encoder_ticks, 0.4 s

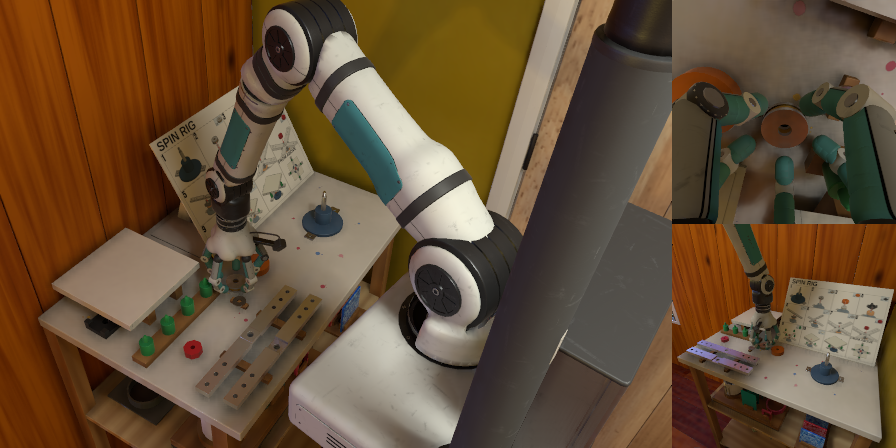R joints 9 53 101 0 26 -70, 571 -77 25, 0 0 -100, 48 88 0, 54, tips 0 -35 147, 33 -11 146, 20 28 147, -20 28 146, -33 -11 146. Torso joints 781. Base. Camera -114 534 952, 44 -62 -65, -78 -62 7
2147,2656,3198,2052,2338,1248,54,0,-35,147,33,-11,146,20,28,147,-20,28,146,-33,-11,146,781,0,0,2048

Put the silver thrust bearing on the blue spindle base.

2147,2675,3192,2052,2325,1248,53,0,-33,147,31,-11,146,19,27,147,-20,27,146,-32,-11,146,781,0,0,2048
